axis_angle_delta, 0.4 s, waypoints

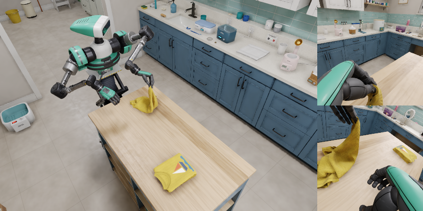R 499 -155 170, -11 22 -97, 90 43 -1, 50, tips 15 14 125, 21 79 125, 4 79 125, -13 80 121, -27 82 109. L 621 87 237, 64 -16 -75, -38 -92 -13, 0, tips 16 -45 125, 22 -55 127, 4 -46 125, -12 -47 122, -28 -49 110. Base. Camera 1639 -553 1200, -59 41 -69, 60 80 -5

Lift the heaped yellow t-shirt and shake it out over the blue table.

right position: 0.0 0.0 0.0; thumb: 0.0 0.0 0.0; index: 0.0 0.0 0.1; middle: 0.0 0.0 0.0; ring: 0.0 0.0 0.0; little: -0.1 0.0 0.1
left position: 5.8 -0.4 -6.0; rotation: 0.21 0.05 -0.98 12.4; thumb: 0.7 -4.9 -3.2; index: -0.4 3.3 -1.7; middle: 0.1 1.2 -0.7; ring: 0.0 -0.1 0.0; little: 0.0 -0.1 0.0
base: 0.0 0.0 0.0
